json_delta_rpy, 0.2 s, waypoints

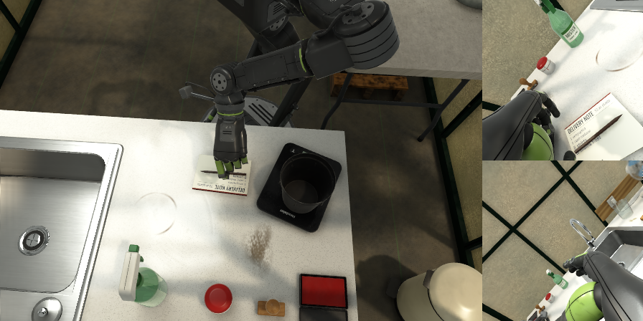R 361 -80 412, -1 99 -14, 100 1 -1, 96, tips 15 -12 123, 21 106 124, 4 106 125, -13 107 122, -28 104 102. L 394 364 88, -10 10 -99, -75 -66 1, 37, tips 15 -11 112, 15 -82 113, 6 -44 74, -10 -41 66, -21 -40 59. Camera 642 687 891, -30 -34 -89, -75 66 0

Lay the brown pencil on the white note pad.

{"right": {"position": {"x": 0.2, "y": 0.1, "z": -0.2}, "rotation": {"roll": 0.0, "pitch": -0.1, "yaw": 0.0}}, "left": {"position": {"x": -0.1, "y": -0.5, "z": 18.9}, "rotation": {"roll": 4.9, "pitch": 4.4, "yaw": 0.3}, "thumb": {"thumb_x": -0.1, "thumb_y": -0.1, "thumb_z": -0.1}, "index": {"index_x": 0.1, "index_y": -0.5, "index_z": 0.0}, "middle": {"middle_x": 0.0, "middle_y": 0.0, "middle_z": 0.1}, "ring": {"ring_x": 0.0, "ring_y": 0.0, "ring_z": 0.2}, "little": {"little_x": -0.5, "little_y": 0.0, "little_z": -0.5}}}
